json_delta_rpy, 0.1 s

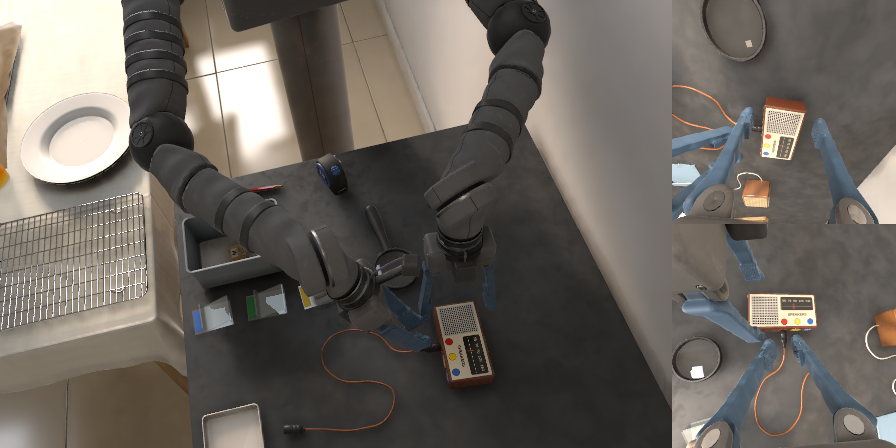R 723 -28 78, 24 48 -85, 97 -9 22, 25. L 693 58 64, 17 -3 -99, 19 98 0, 92. Camera 1077 -173 1007, -54 8 -84, 30 95 -10

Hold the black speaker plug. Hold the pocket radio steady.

{}
